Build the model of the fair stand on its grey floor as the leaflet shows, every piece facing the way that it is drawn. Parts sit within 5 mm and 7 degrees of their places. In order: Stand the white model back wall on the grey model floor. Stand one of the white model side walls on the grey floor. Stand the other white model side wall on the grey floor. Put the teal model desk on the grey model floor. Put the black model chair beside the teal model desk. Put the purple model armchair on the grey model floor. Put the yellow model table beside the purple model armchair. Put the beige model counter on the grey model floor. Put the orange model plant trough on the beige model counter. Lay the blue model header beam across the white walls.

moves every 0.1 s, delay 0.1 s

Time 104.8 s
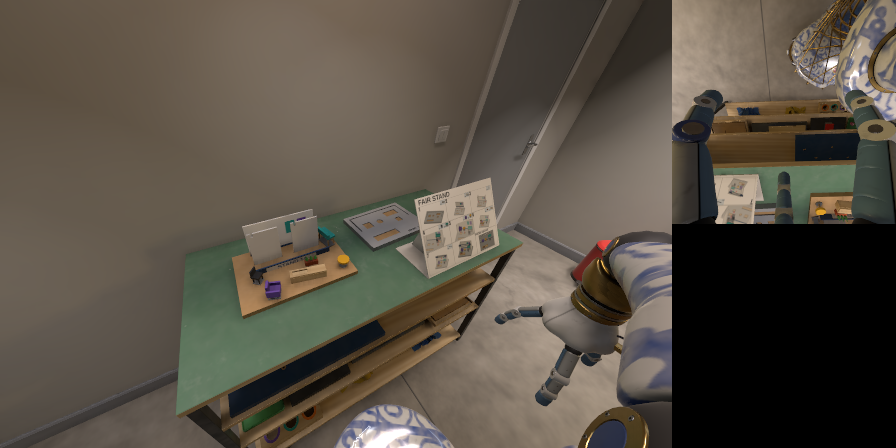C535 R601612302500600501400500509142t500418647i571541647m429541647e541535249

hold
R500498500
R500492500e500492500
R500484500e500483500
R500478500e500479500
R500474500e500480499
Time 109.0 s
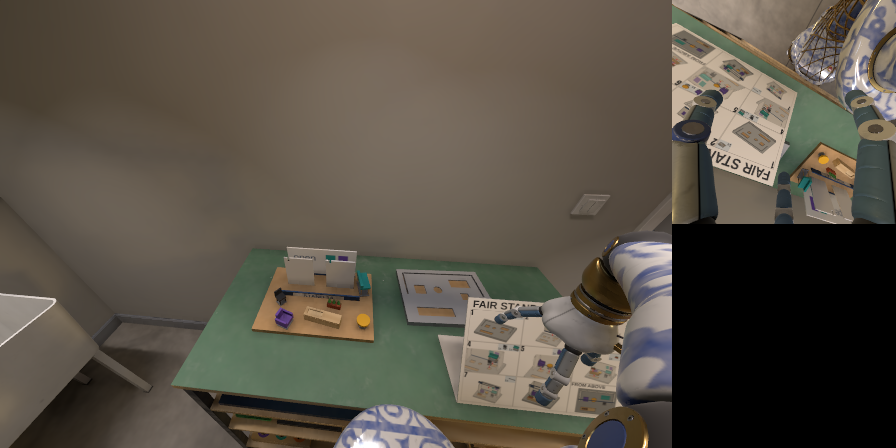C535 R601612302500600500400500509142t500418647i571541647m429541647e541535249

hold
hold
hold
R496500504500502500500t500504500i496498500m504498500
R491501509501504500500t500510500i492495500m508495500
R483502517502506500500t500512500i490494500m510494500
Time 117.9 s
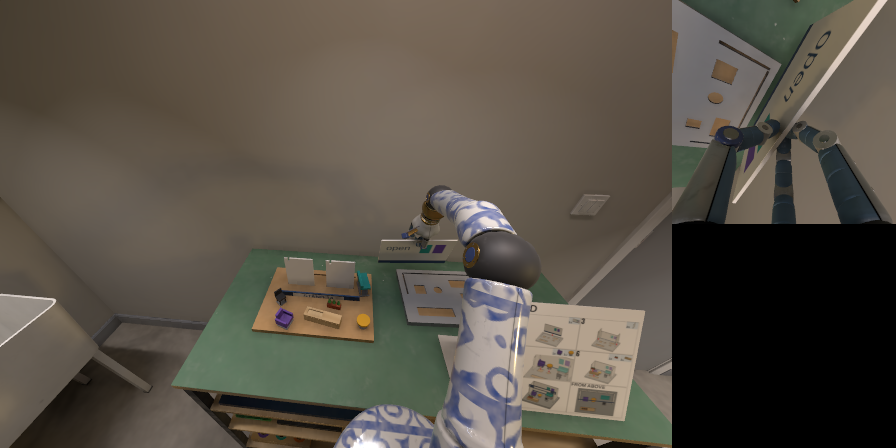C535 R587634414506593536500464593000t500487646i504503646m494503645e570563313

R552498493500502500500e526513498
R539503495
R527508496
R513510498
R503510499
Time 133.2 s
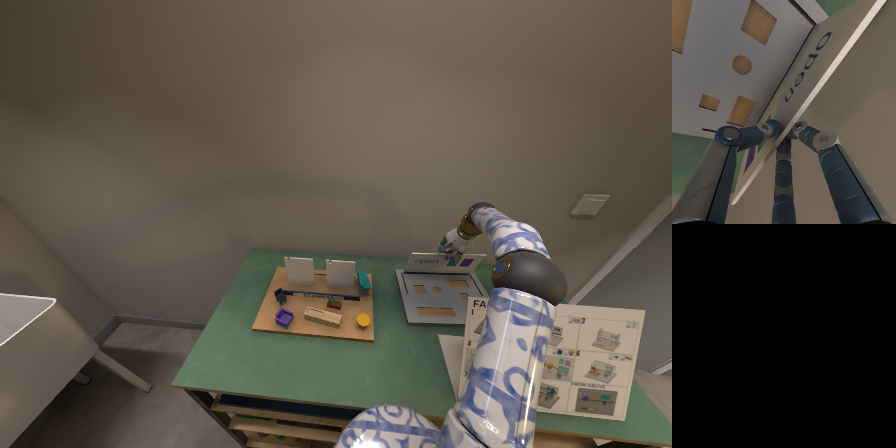C535 R609647410500594533500467594000t500487646i504503646m494503645e583574315

hold
R501502500t500522487i474485477m525486479
Rt500517491i478487483m520489485
R501502501t500514493i482489487m517491489
R501502503t500512494i485491489m514492491
R501502504t500511495i487492491m512494492
R501503505t500509495i488493492m511494493
R501503506t500508496i489493493m510495494
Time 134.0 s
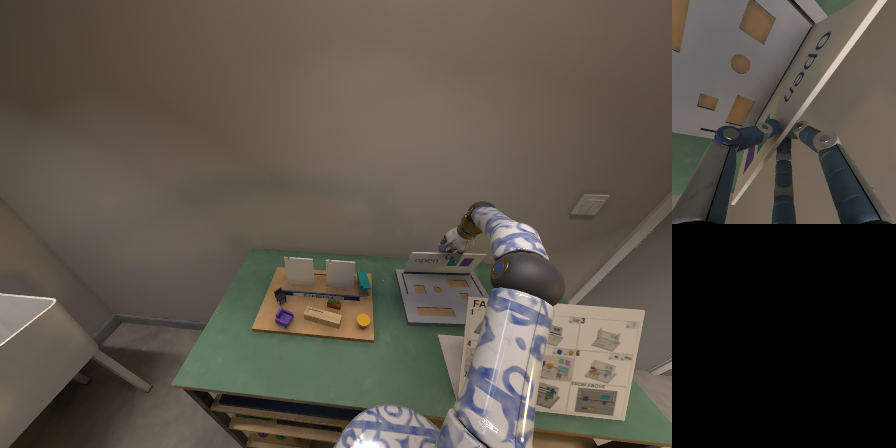C535 R610647412500594533500467594002t500486646i505503646m494503646e583575316

R501503507i490493494m509495495
R501504507t500507497i490494494
R500504506i491494494m508495495
R500505506
R501505506t500506498m508495495
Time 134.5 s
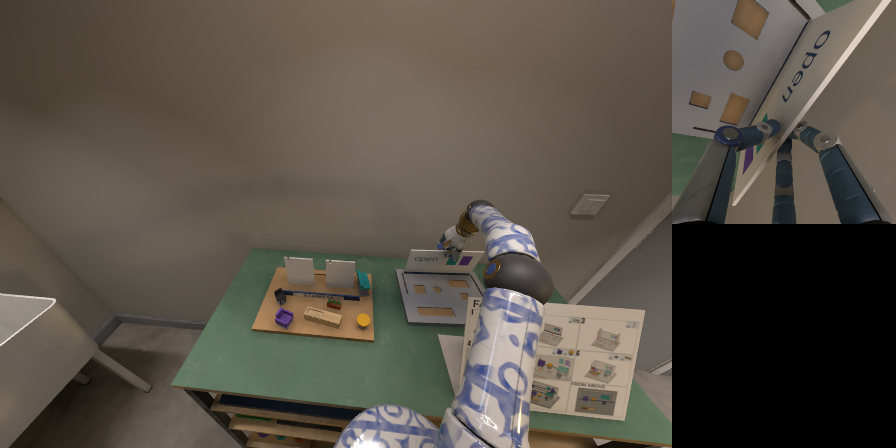C535 R610648415500594533500467594002t500486646i505504647m493504646e582579319

R501504505
R500503505
R500502504i491493494
R500502504
R500502504
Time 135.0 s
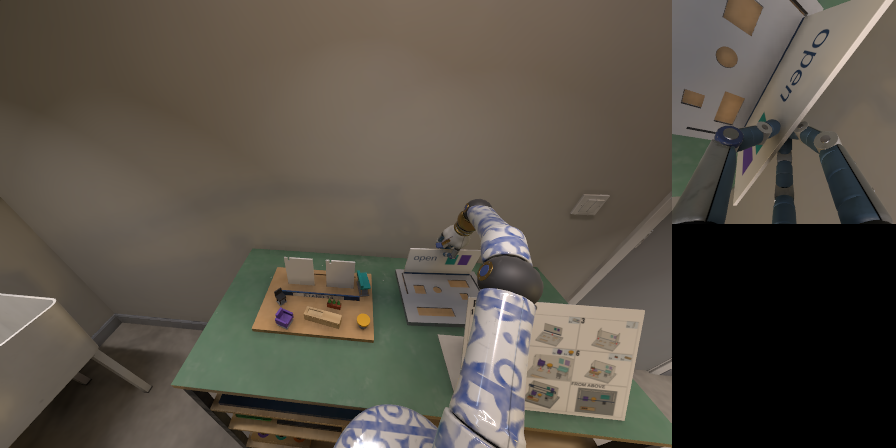C535 R610648417500595533500467595003t500487646i505505647m493505646e582582321

hold
R500503502
R500503502
hold
hold
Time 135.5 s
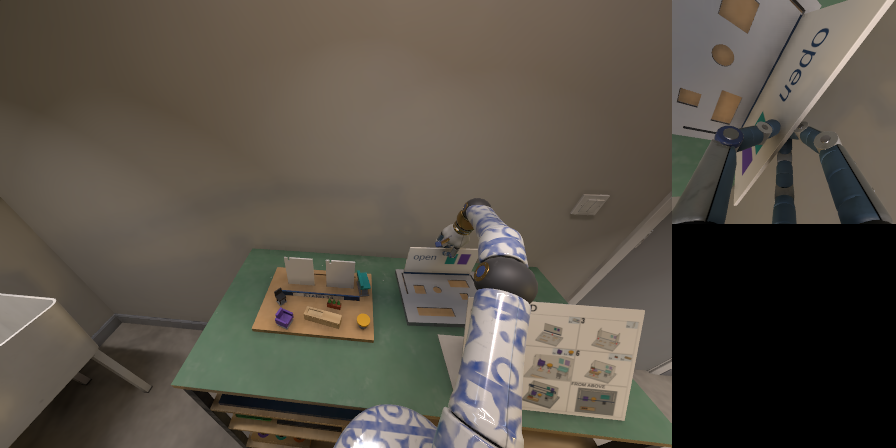C535 R610648419501594533500467594003t500487646i505505647m493505646e582584322

hold
Rt500504498i494494495m506496496
Rt500500499i501499497m499499498
Rt500495501i510503500m492503500
Rt500493501i512505500m490505500
Rt500494501i513505501m490505501
Ri507503501m494503501
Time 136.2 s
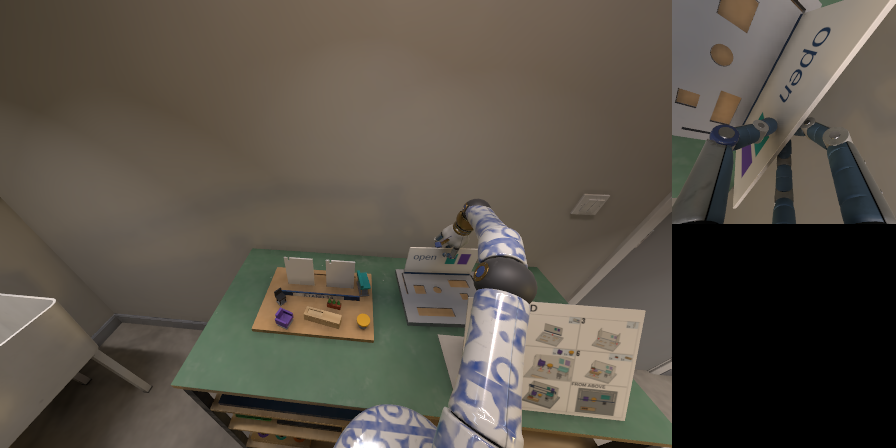C535 R610649418501595533500467595021t500480646i515509646m485509646e582584322

Rt500499500i502501500
Rm500500501
Rt500501500
hold
hold
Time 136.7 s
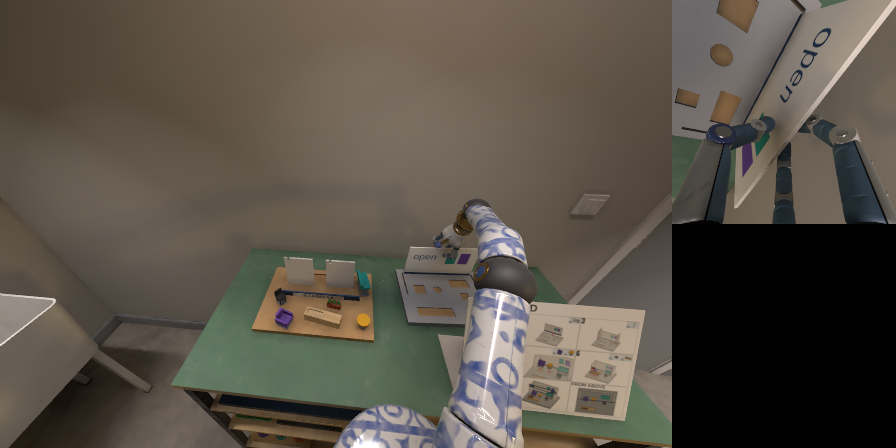C535 R610649419501594533500467594024t500480647i518510646m482510647e582584322

Rm500500499
hold
hold
hold
R500495500t500497500i502501500m498501500
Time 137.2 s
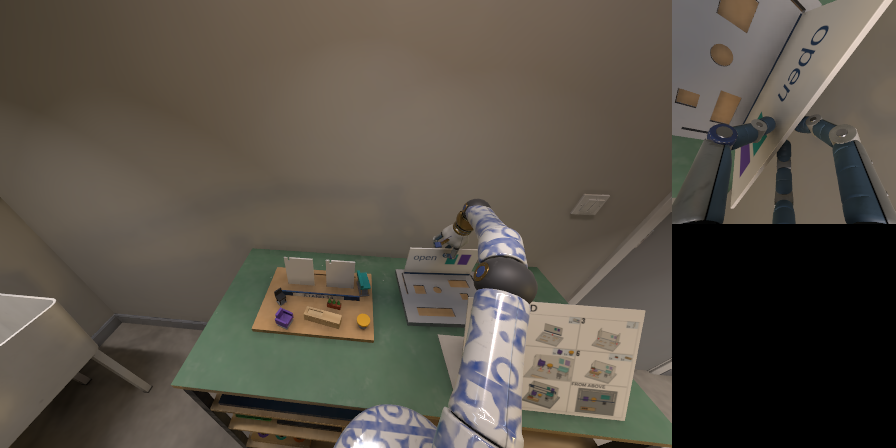C535 R610649419501594533500467594024t500480647i518510646m483510646e582584322

R501489500t500495500i504502500m496502500
R500483500
R499480500
R495476499
R488475499
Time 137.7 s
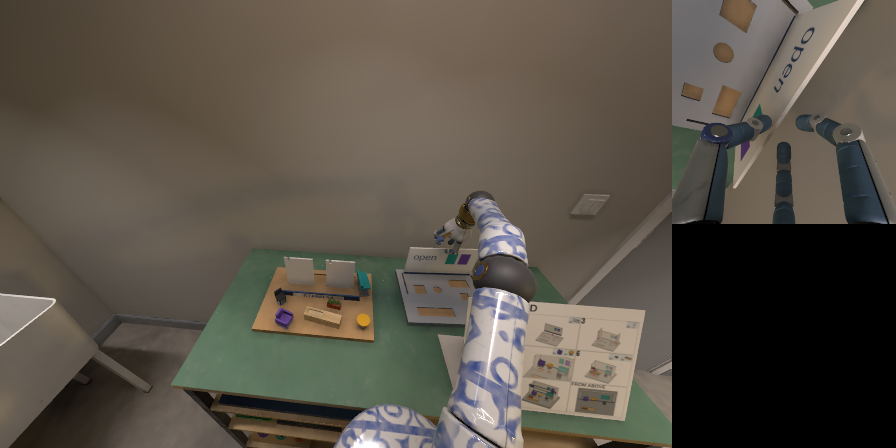C535 R609639418501594533500467594033t500475647i521512646m479512646e580582322

R471478498499501500500
R455483496
R444487495499500500500
R440491495499501501500
R437494495499501501500
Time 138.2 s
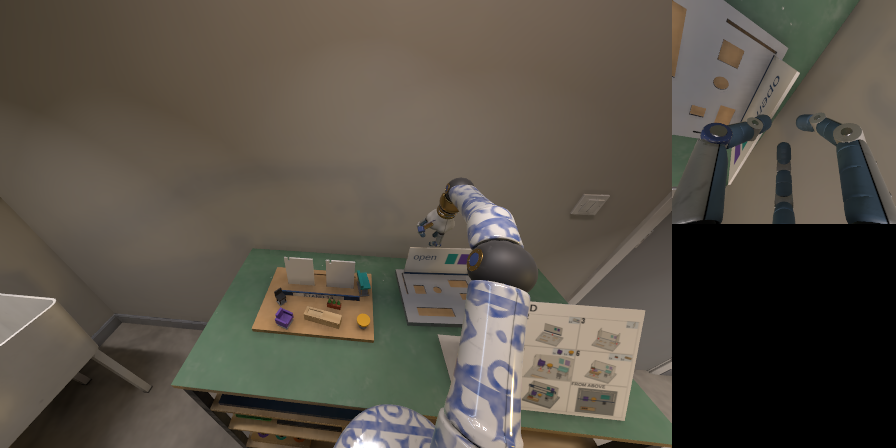C535 R584631416501595532502468595033t500475647i521512646m479512646e569567317

R437496494498501500500e475482493
R438497494
R438497495
R437497494499501501500
R437498494
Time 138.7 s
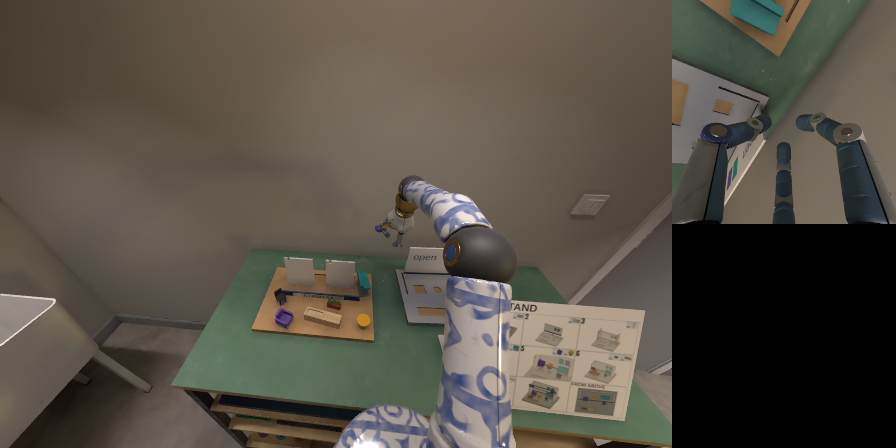C535 R553629413502595530503469595033t500475647i521512646m479512646e557560314

R437499495499501500500
R438499495498501500500
R438500494
R438501494499501501500
R438501494
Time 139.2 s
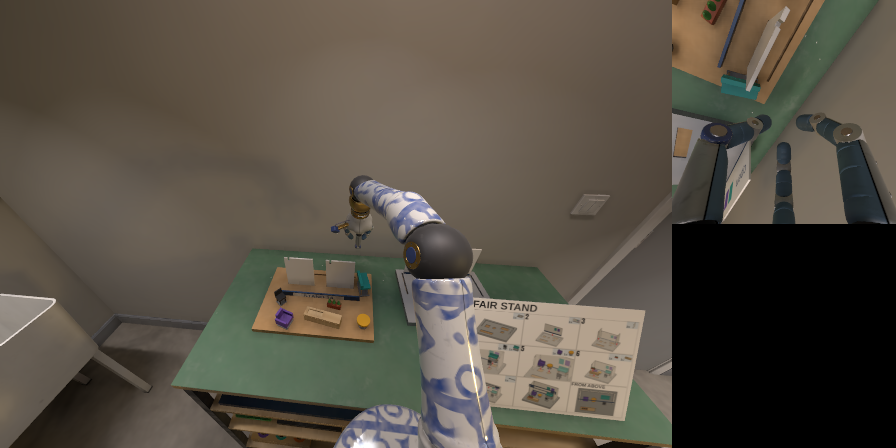C535 R518629410502596529505471596033t500475647i521512646m479512646e541559315

R439502495499501500500
R438502495499501500500
R437504495499501500500
R441507494
R444510494500501500500
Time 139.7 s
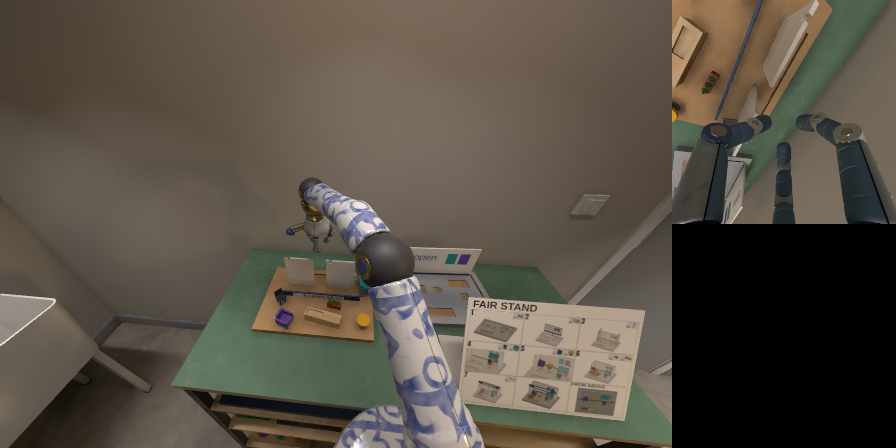C535 R480631406503596527507473596033t500475647i522512646m479512646e519569319

R456515496500501501500
R470519498
R486517499500500500500
R496513499500500500500
R500508500
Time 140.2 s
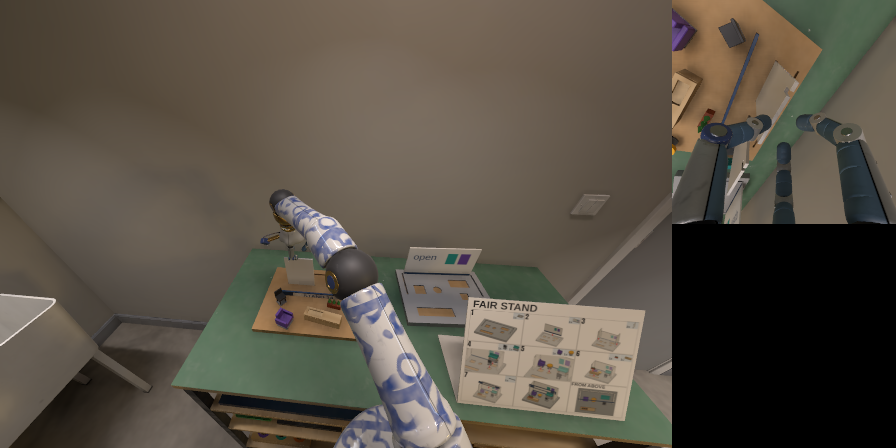C535 R466640405503596526508474596033t500475647i522512646m479512646e509578321

hold
hold
hold
R500501499
R501504499
R501509499500500501500
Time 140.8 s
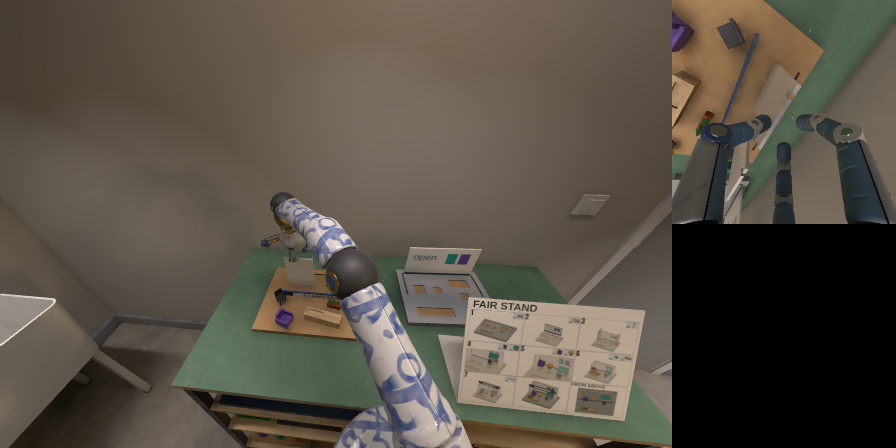C535 R466641405503596526509474596033t500475647i522512646m479512646e510578321

R501512499
R500513499
R500512499
R500510499e504502503
R501505500e504502503
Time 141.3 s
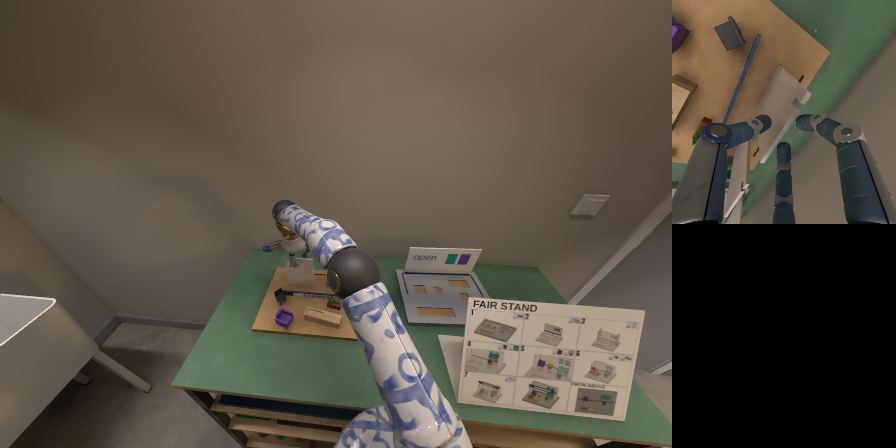C535 R466648404502596526509474596033t500475647i522512646m479512646e511578322

R501502501
R500501500
hold
hold
Rt500503500i498499500m502499500
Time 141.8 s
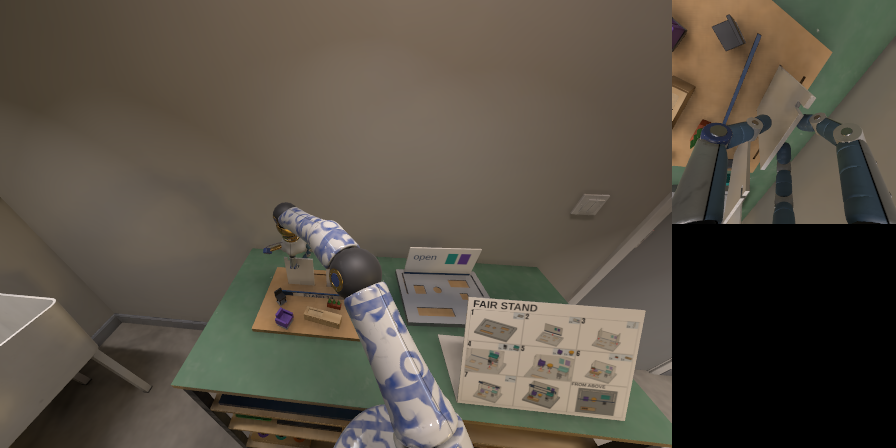C535 R466649405502596526509474596033t500475647i522512646m479512646e511578322

Rt500505500i496498500m504498500
Rt500505500
Rt500505500i496498500m504498500
Rt500505500i496498500m504498500
Rt500505500i496498500m504498500
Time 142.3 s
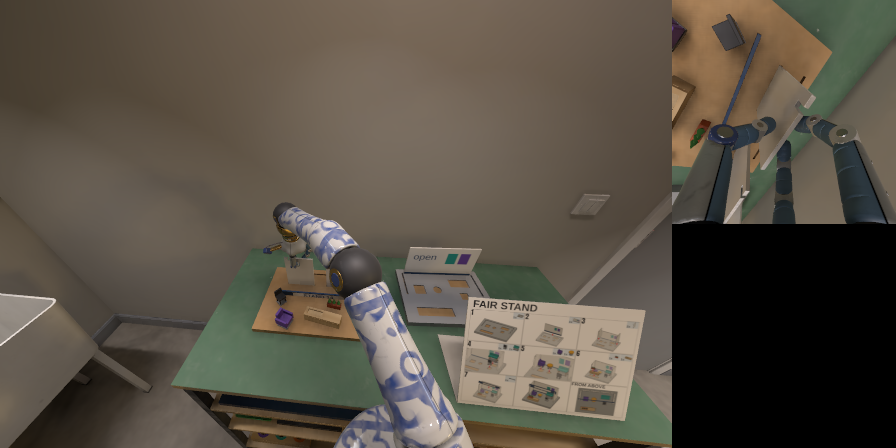C535 R466649405502596526509474596021t500482647i517510646m484510646e511578322

Rt500505500i496498500m504498500
Rt500505500i496498500m504498500
Rt500505500i496498500m504498500
Rt500500499i496497500m504497500
Rt500499500i495497500m504497500
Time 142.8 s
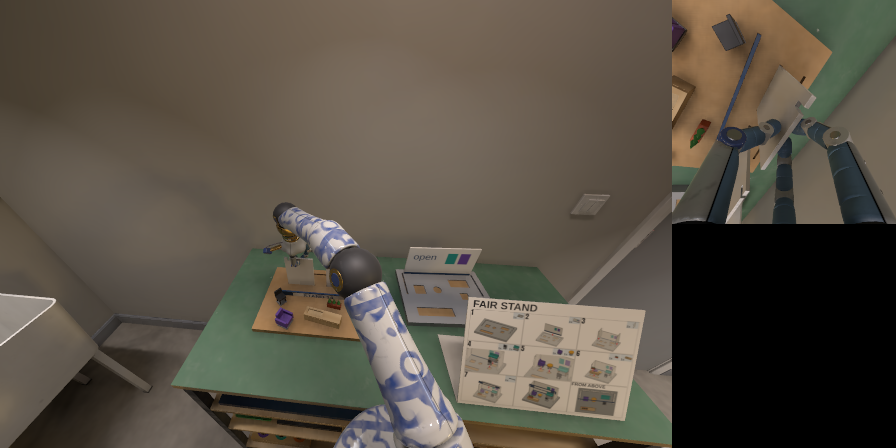C535 R466648405502596526509474596011t500487647i512508647m488508647e511578322

Ri495496499m505496499
Rt500501500i495496500m505496500
Ri495496499m505496499
Rt500502499i497497499m503497499
Rt500512494i488492491m512492491
Rt500521489i478486482m522486482
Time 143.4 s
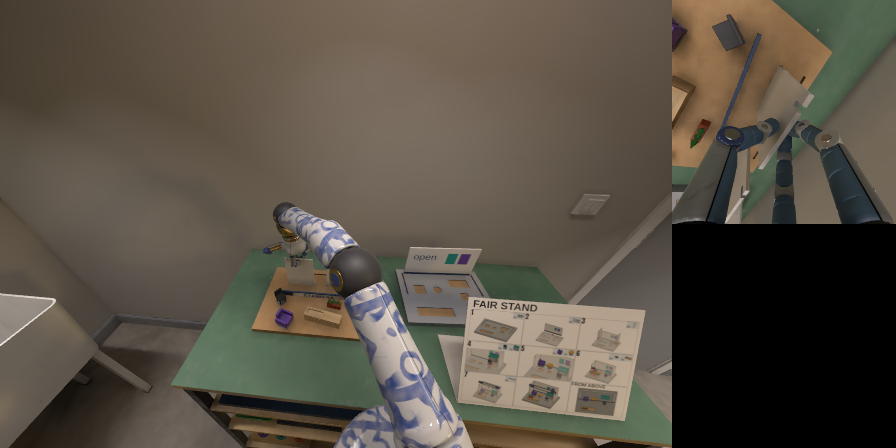C535 R466648405502596526509474596005t500485647i507505648m493505647e511578322

Rt500527483i471483473m529483473
R500498500
R500494500t500525484i472483475m527483475
R500490500m527483475
R500485500
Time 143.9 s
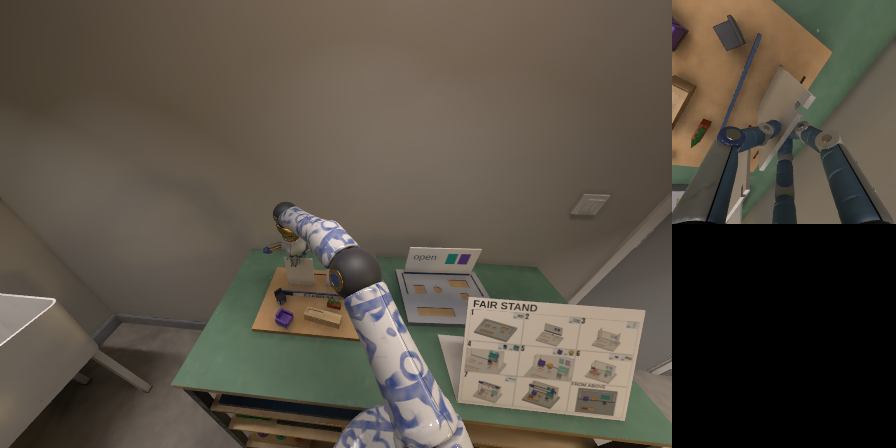C535 R467647404502597526509474596001t500488646i505504646m495504646e511578322

R500478500
R501467499500498501500i473483475
R503458498499496501500
R506449495499493502500
R509443493498490503500
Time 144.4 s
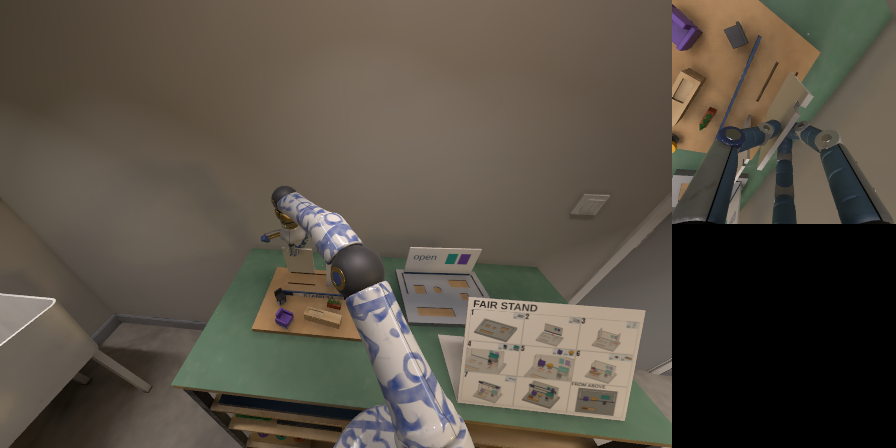C535 R467630404499597525505475597000t500488646i505504645m495504645e513573320

R517443491498485503500
R524447491498481504500
R536453490497478503500
R546462490498475501500
R553476492498474499500
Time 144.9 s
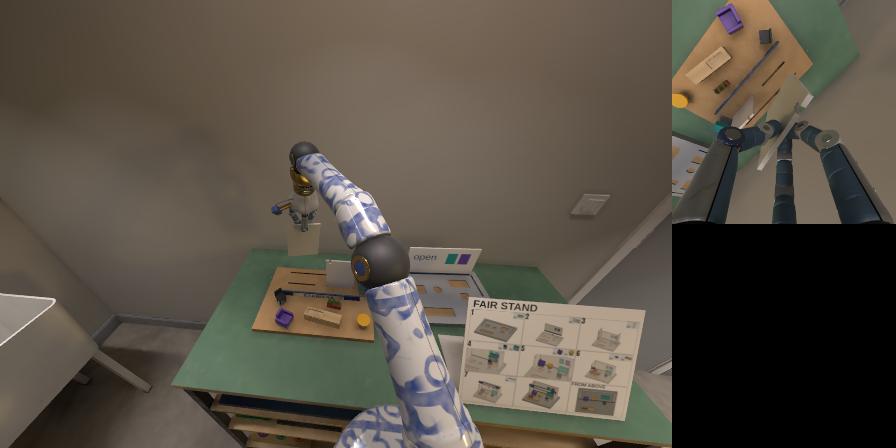C535 R480602398486597519473478594000t500488646i505504645m495504645e526564317

R559488493498474498500
R561500495499475498500
R560508495500476498500
R558513496500477497500
R557518498500478496500
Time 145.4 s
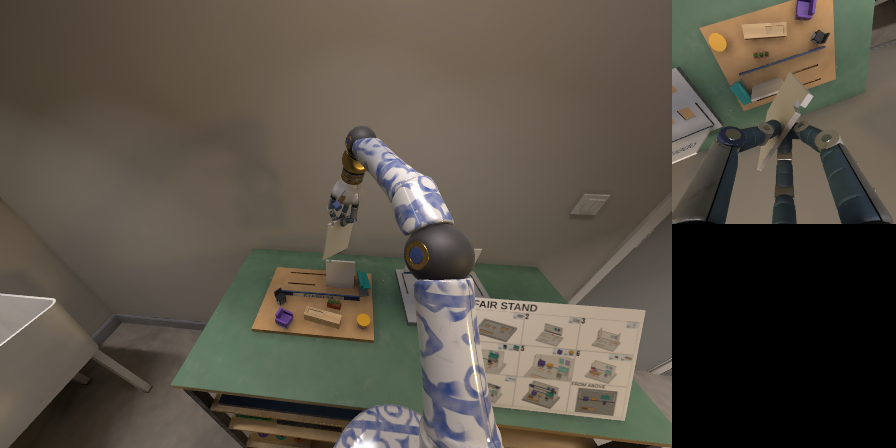C535 R512599395482598510432480571000t500488646i505504645m495504645e546557313

R556523499501479496500
R555526500502480497500
R553528502502481497500
R552530505502481496500e527510504
R550532506502481496500
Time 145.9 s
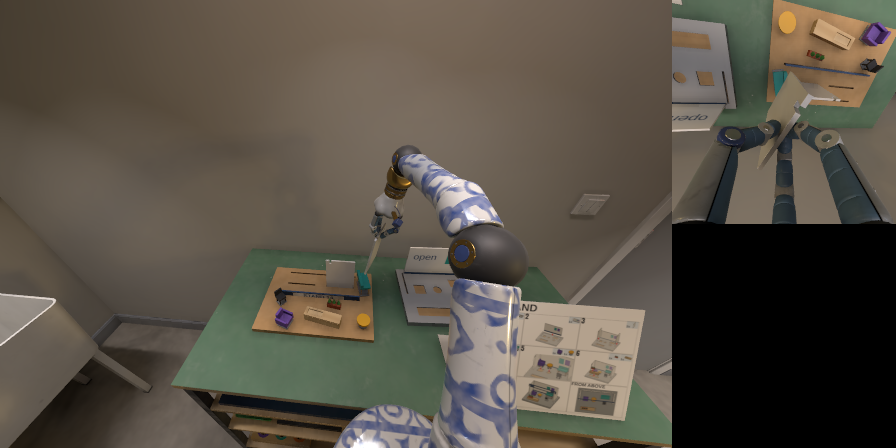C535 R543614395485599506409484539000t500488646i505504645m495504645e561559312

R548533507503482497500
R544534508503483497500
R538533508503485497500
R528529506502489498500
R517522503502493499500
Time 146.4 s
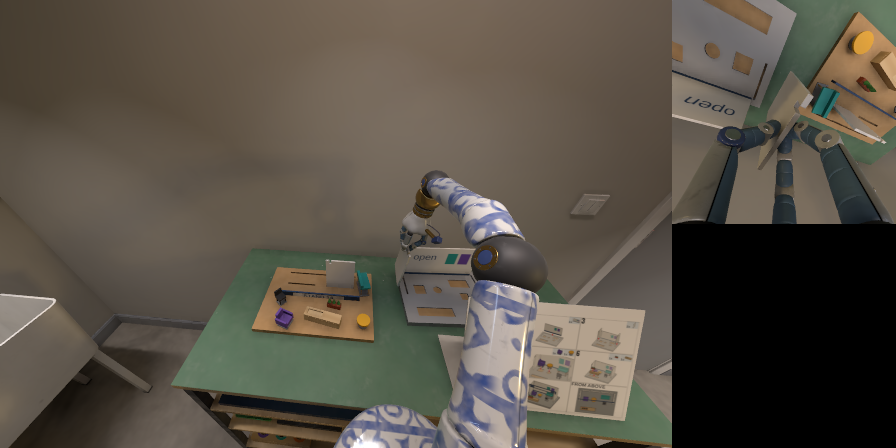C535 R567632400488599506401488507000t500488646i505504645m495504645e572567315

R508517502
R503512501
R500506500500500499500
hold
hold
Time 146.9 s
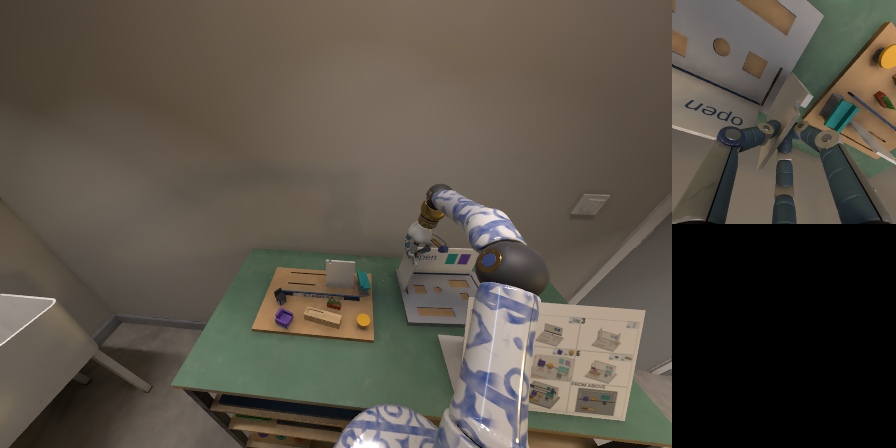C535 R570640401489599506401489502000t500488646i505504645m495504645e574569316

hold
R500500500
R501500501500500499500
R501500502500500498500
R502501502500500497500
R503502502500500496500
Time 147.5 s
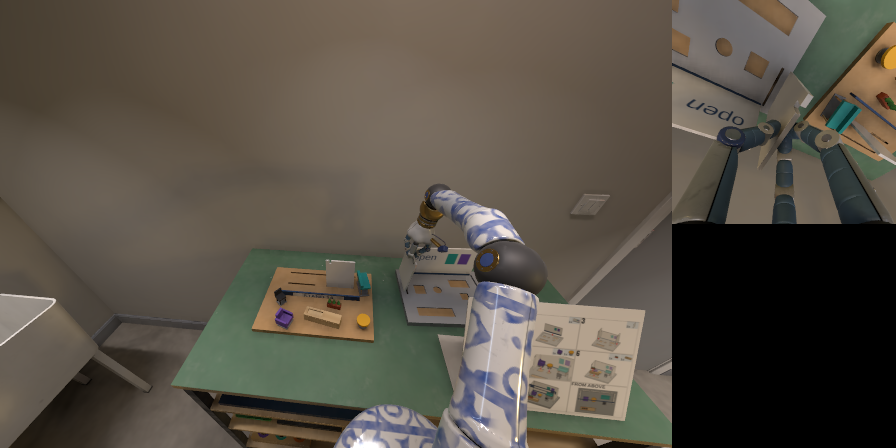C535 R571640401491599507400491502000t500488646i505504645m495504645e573569317

R502503503500500495500
R501504503500500496500
R502505503500500496500
R502504501
R500502500
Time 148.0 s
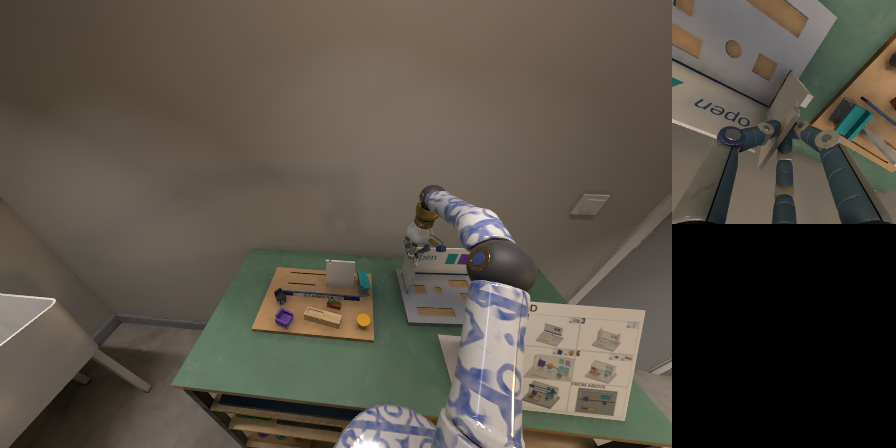C535 R572642403498600506400498502000t500488646i505504645m495504645e571570318

R500501500
hold
hold
hold
R500501500500501500500
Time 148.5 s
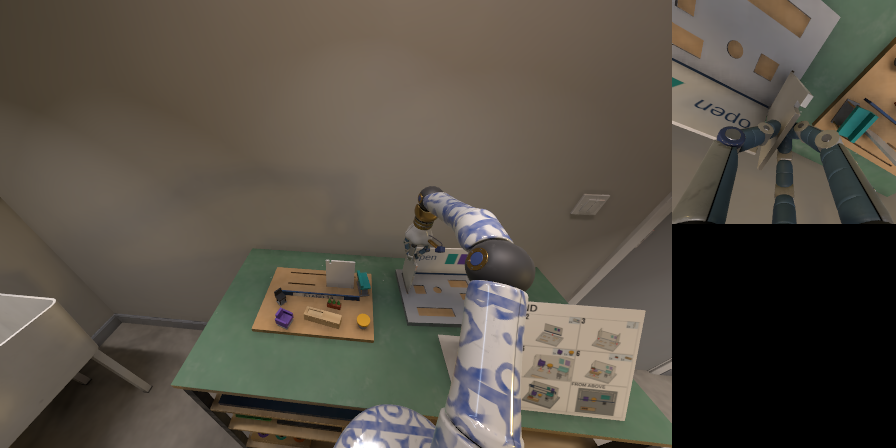C535 R572643403499600506400499502000t500488646i505504645m495504645e571570318

R499503500
R499503500
R499503500
R500503500
R500503500
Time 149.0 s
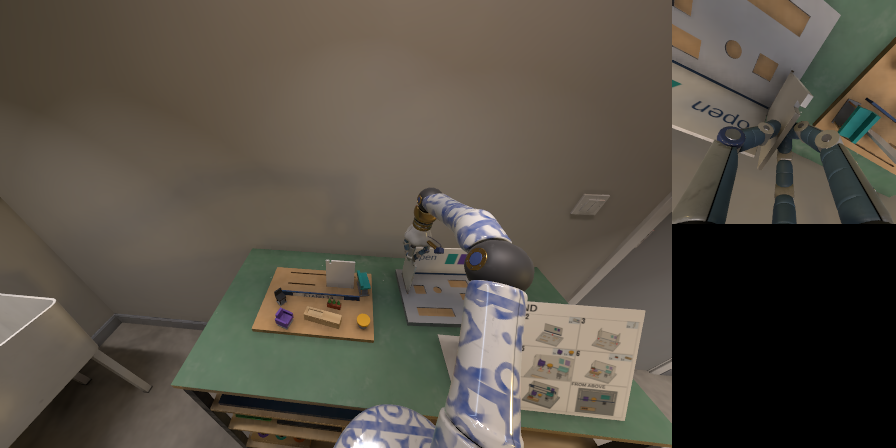C535 R572644403499600506400499503000t500488646i505504645m495504645e571571319

R500502499
R500502498499500500500
R500502500498500500500
R500502502498500500500
R501503503497500500500
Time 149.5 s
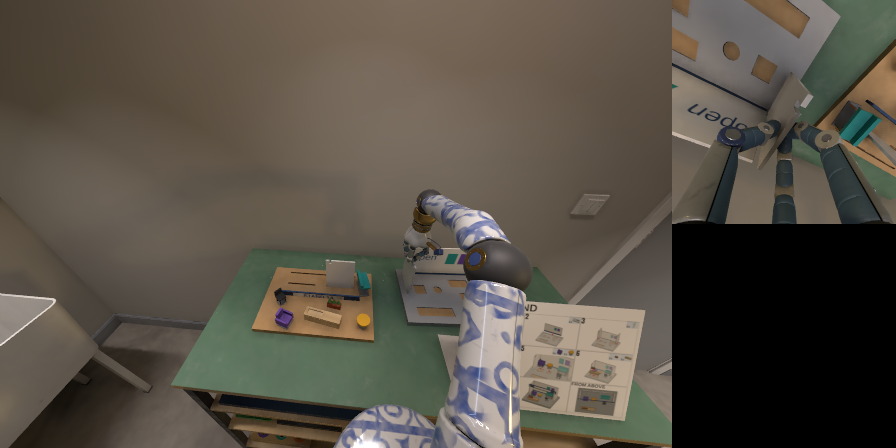C535 R572646403499600505400499503000t500488646i505504645m495504645e571572320

R502503504496500501500
R502504504497500501500
R502503503498500501500
R501502502
R501502501
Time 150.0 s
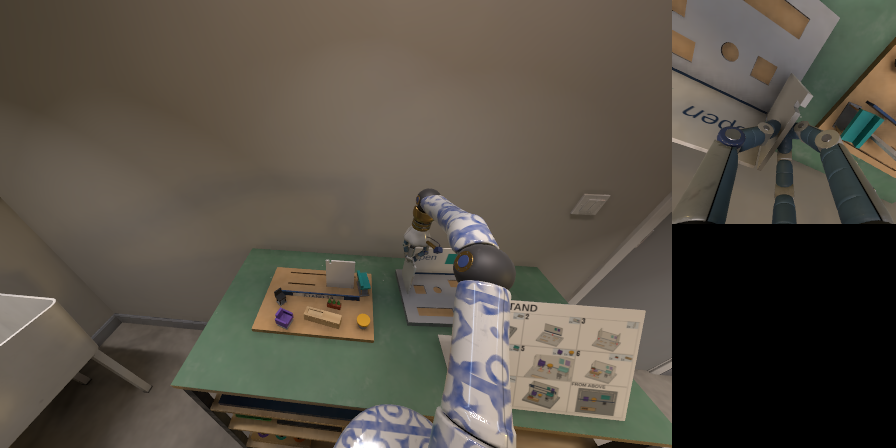C535 R572648405497600499400497503000t500488646i505504645m495504645e570579325

R501500501
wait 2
Rt500519489i479487483m521487483
Rt500507497i492495495m508495495
Rt500499500i501500500m499500500
Ri501501500m499501500
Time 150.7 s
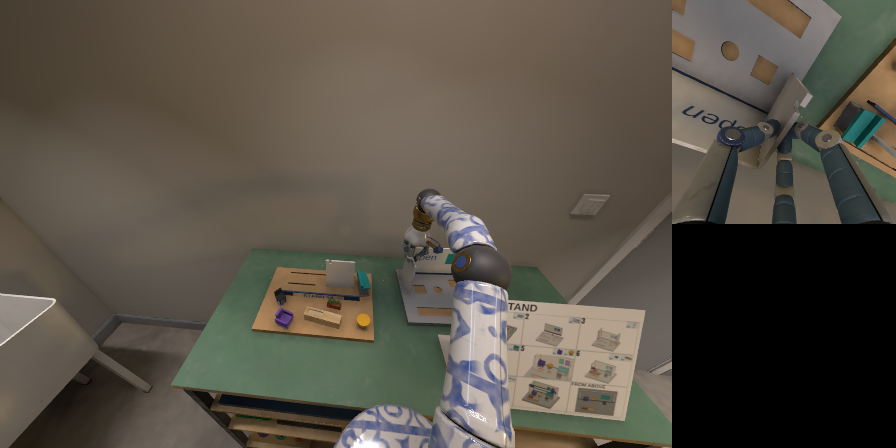C535 R573648405497600499400497503002t500487647i506504646m494504646e570579325

Rt500499499i501501500m499501500
Rt500499499i501501499m499501499
Rt500495500i506503500m494503500
Rt500492500i508504500m492504500
Rt500495500i508504501m492504501
Rt500499500
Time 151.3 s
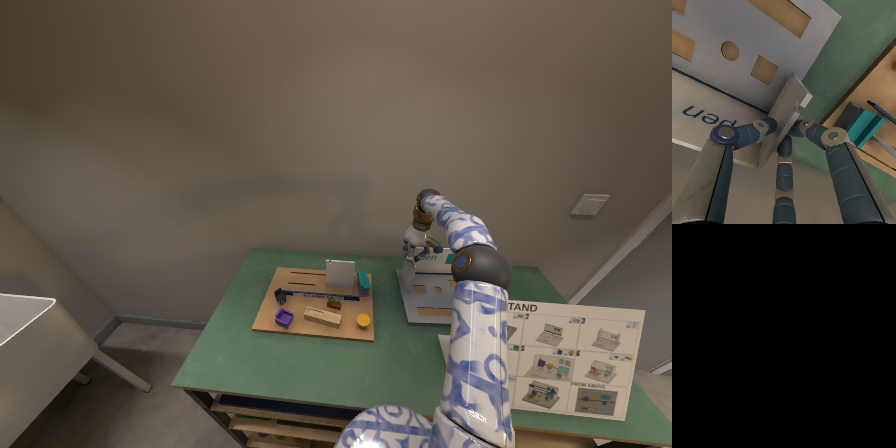C535 R573648405497600499400497503015t500480647i511507646m489507646e570579325

Rt500502500
hold
Ri501500500m499500500
hold
hold
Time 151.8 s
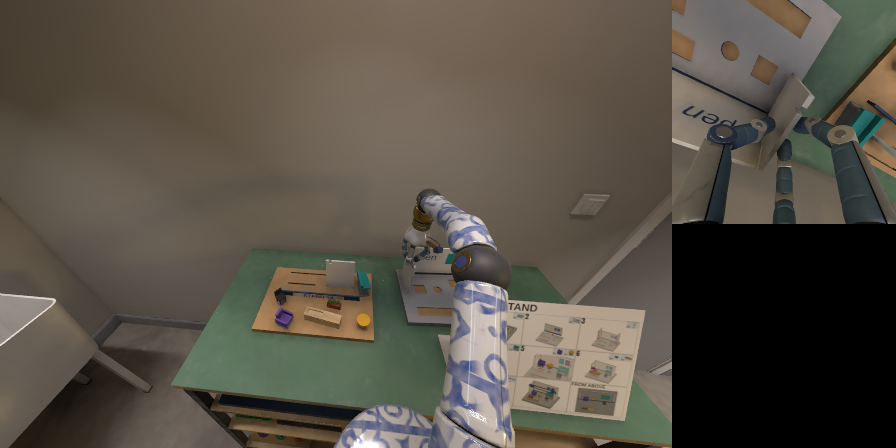C535 R573648405497600499400497503023t500480646i516510647m484510646e570579325

hold
hold
R500496500t500496500i504502500m496502500
R500490500
R500485500500500501500
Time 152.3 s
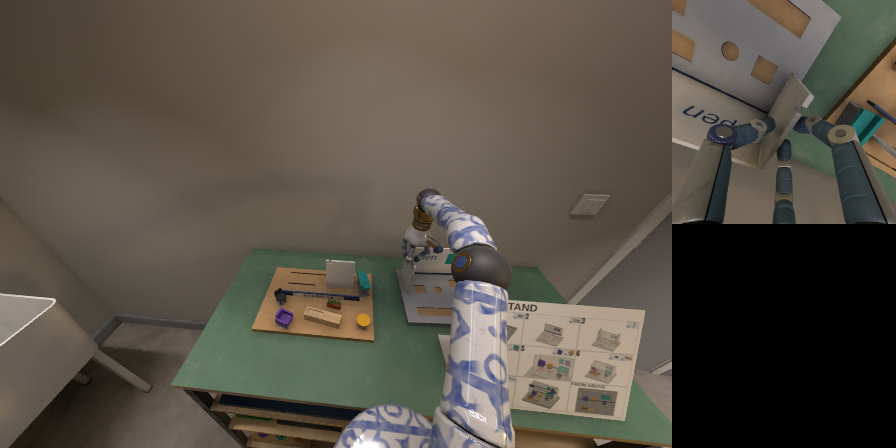C535 R573647405497600499400497503027t500478647i518511646m482511646e570578325

R499481500
R496476500499503499500
R491473499499506498500
R479478499500514496500
R467485498501523494500
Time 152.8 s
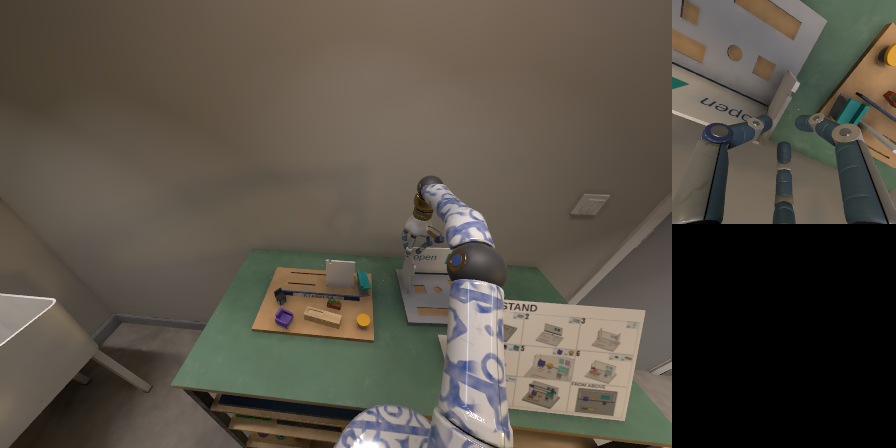C535 R570635405499600499401499511031t500476647i520512647m480512646e565575324

R456490498502528492500
R452493498503531491500
R450496498504533491500
R451497498505533491500
R451499498507533491500
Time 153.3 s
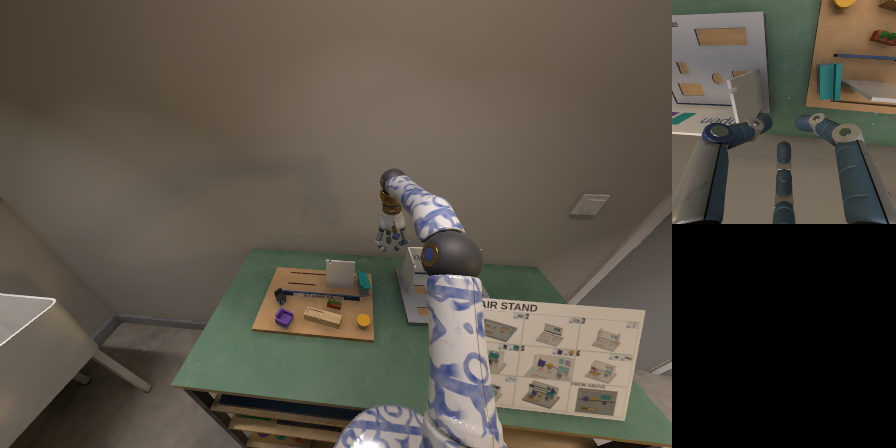C535 R548630404513599502419510558031t500476647i521512647m479512646e550568323

R451500498508533491500
R451501497509532492500
R452503498510531492500
R453505498511531492500
R456508498511528493500
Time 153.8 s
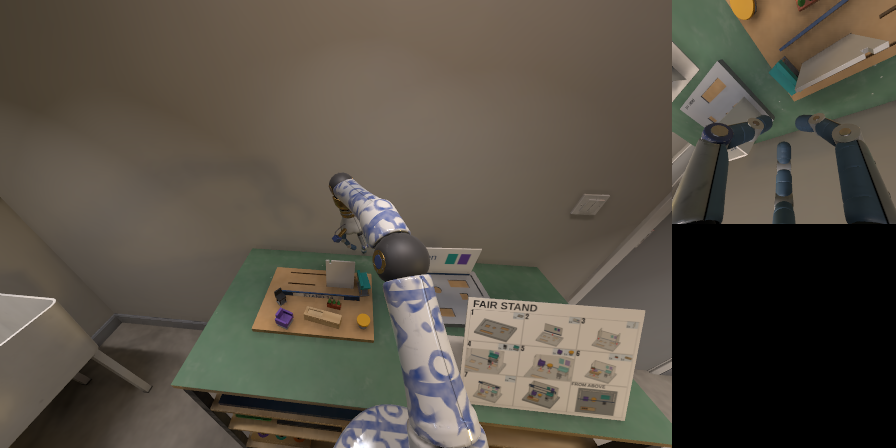C535 R519631403533594504475504597031t500476647i521512647m479512646e524574324

R466514498510522495500
R477519499507515496500
R489517499503508498500
R497513500
R501507499
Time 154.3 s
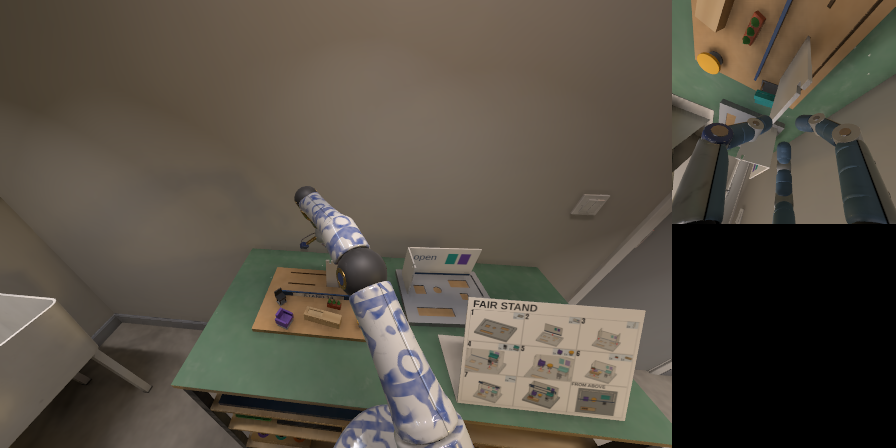C535 R506638402541591505506492600031t500476646i521512647m479512646e515581325

hold
R500500500
hold
hold
R500502500
R500506499
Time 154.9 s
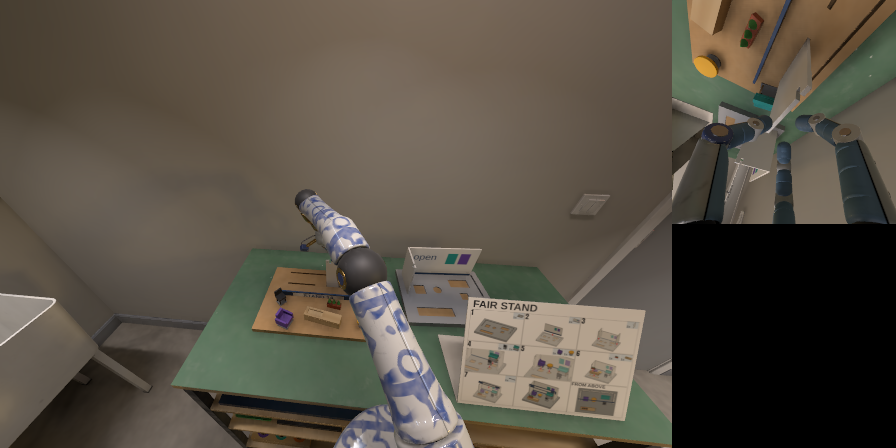C535 R506640402541591505506492600031t500476646i521512647m479512646e515581325

R500511499
R499515499501500500500e504499501
R499517499
R500516500
R500512500
